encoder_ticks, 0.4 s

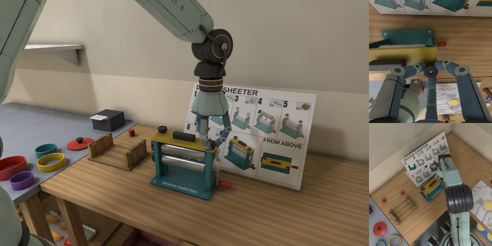R joints 35 18 103 6 51 84, 371 -274 168, -1 -1 -100, -54 -84 2, 23, tips 0 -19 146, 19 7 146, -15 13 145. Torso joints 243. Base. Camera -133 -422 448, 84 37 -39, 40 -92 -2
2451,2253,3225,2112,2632,3004,23,0,-19,146,19,7,146,-15,13,145,243,0,0,2048

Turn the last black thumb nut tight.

2451,2253,3224,2112,2631,2982,8,0,3,135,-11,-2,128,5,-11,127,243,0,0,2048
